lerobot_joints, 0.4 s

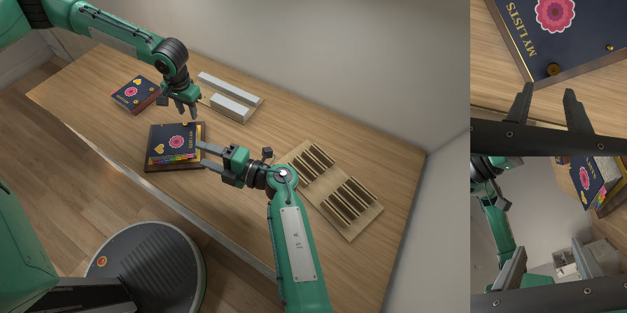R joints 48 48 -69 100 -31 60 5, 476 -73 170, -32 94 -9, -12 -14 -98, 60. L joints 83 34 -99 100 83 -78 -96, 568 127 93, -1 -1 -100, -28 96 0, 40. Torso joints 664. Base. Camera 344 -337 659, 33 36 -87, 70 -71 -3
{"right_j1.pos": 47.9, "right_j2.pos": 47.8, "right_j3.pos": -68.5, "right_j4.pos": 100.4, "right_j5.pos": -31.4, "right_j6.pos": 59.6, "right_j7.pos": 5.0, "right_grip.pos": 54, "left_j1.pos": 83.4, "left_j2.pos": 33.8, "left_j3.pos": -99.4, "left_j4.pos": 100.2, "left_j5.pos": 82.7, "left_j6.pos": -78.1, "left_j7.pos": -95.9, "left_grip.pos": 36, "t1.pos": 663.8, "forward.pos": 0.0, "left.pos": 0.0, "turn_left.pos": 0.0}

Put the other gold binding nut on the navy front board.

{"right_j1.pos": 47.9, "right_j2.pos": 47.8, "right_j3.pos": -68.5, "right_j4.pos": 100.4, "right_j5.pos": -31.4, "right_j6.pos": 59.6, "right_j7.pos": 5.0, "right_grip.pos": 54, "left_j1.pos": 83.2, "left_j2.pos": 29.6, "left_j3.pos": -98.0, "left_j4.pos": 82.2, "left_j5.pos": 86.0, "left_j6.pos": -77.7, "left_j7.pos": -96.5, "left_grip.pos": 36, "t1.pos": 664.4, "forward.pos": 0.0, "left.pos": 0.1, "turn_left.pos": 0.0}
